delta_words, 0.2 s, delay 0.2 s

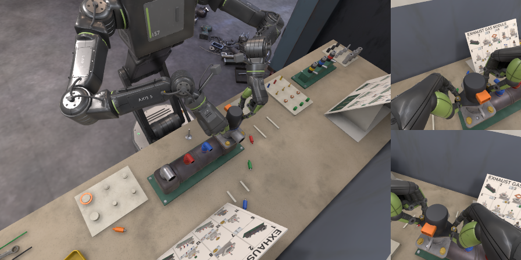R 128 610 396, 34 90 26, 58 2 -82, 1, tips 16 36 124, 16 60 125, 6 44 67, -10 41 59, -21 40 53. L 210 611 457, -35 90 -24, -57 0 82, 2, tips 14 -36 123, 16 -61 124, 7 -44 65, -10 -41 58, -22 -41 53. Base. Camera 821, 5 85 53, 100 -6 0

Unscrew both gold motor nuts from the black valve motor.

R right 2 near 2 ccw 30 tipright 1 close 1t500501500i500497500m500501498r499501500l500501499 L left 2 up 1 tipnear 1 ccw 31 close 2t501499500i500501500m500500500r500499499l500500501 B500500500
